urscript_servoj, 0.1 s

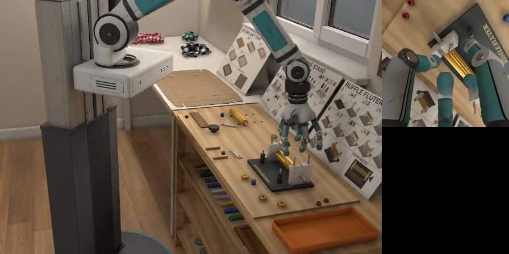R joints -11 47 94 -1 32 -113, 654 116 155, 13 2 -99, -57 82 -6, 39, tips 0 -25 146, 47 -15 156, 23 31 147, 11 -15 109, -61 -20 154. Torso joints 767. Base. Camera 838 -1255 792, -35 85 -40, 92 39 3
servoj([-0.1949, 0.8232, 1.6373, -0.0134, 0.5498, -1.9746])
rq_move(193)
set_thumb([0.000, -0.025, 0.146])
set_index([0.047, -0.015, 0.156])
set_middle([0.023, 0.031, 0.147])
set_ring([0.011, -0.015, 0.109])
set_little([-0.061, -0.020, 0.154])
set_torso([0.767])
set_base([0.000, 0.000, 0.0000])

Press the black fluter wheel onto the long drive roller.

servoj([-0.2815, 0.8003, 1.6853, -0.1821, 0.5789, -1.5799])
rq_move(192)
set_index([0.038, -0.012, 0.155])
set_middle([0.022, 0.030, 0.147])
set_ring([0.011, -0.016, 0.109])
set_little([-0.056, -0.018, 0.154])
set_base([0.000, 0.000, -0.0003])
